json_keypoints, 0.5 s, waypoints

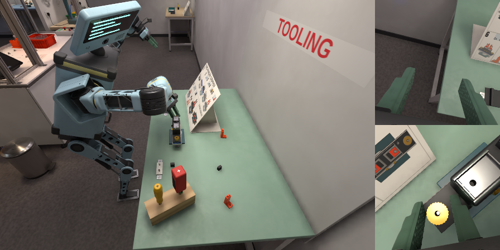R 469 -193 936, 38 -32 -87, -62 -78 1, 33. L 427 350 1186, 65 -10 -76, -15 -99 0, 58. Base. Camera 335 -997 1590, 18 73 -66, 97 -23 1
{"right": {"points": [423.9, -154.6, 1040.5, 485.9, -171.8, 935.9, 453.0, -213.2, 936.6]}, "left": {"points": [349.1, 361.5, 1277.1, 420.9, 311.3, 1186.3, 432.2, 388.3, 1186.1]}, "base": [0.0, 0.0, 0.000]}

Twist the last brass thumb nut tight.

{"right": {"points": [455.9, -181.3, 1052.4, 488.0, -173.4, 934.0, 455.1, -214.8, 934.2]}, "left": {"points": [349.1, 361.6, 1277.1, 420.9, 311.4, 1186.2, 432.2, 388.4, 1186.0]}, "base": [-0.1, -0.1, 0.000]}
